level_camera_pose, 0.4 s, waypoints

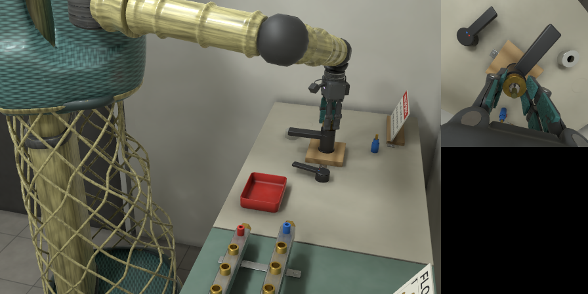R 353 716 1525, 0 100 0, -10 0 100, 39. Base. Camera 842, 0 47 88, 100 0 0
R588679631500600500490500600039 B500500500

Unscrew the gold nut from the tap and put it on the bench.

R588679631500600500490500600056 B501500500
